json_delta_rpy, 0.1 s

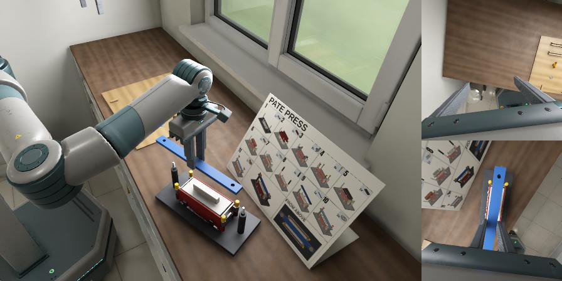R 338 -714 190, 0 0 -100, -100 0 0, 27. L 676 256 292, 0 0 -100, 0 -100 0, 128. Base. Camera -72 -1119 795, 56 48 -68, 65 -76 0

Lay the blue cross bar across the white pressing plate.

{"right": {"position": {"x": -0.6, "y": -4.5, "z": -9.9}, "grip": 0.01}}
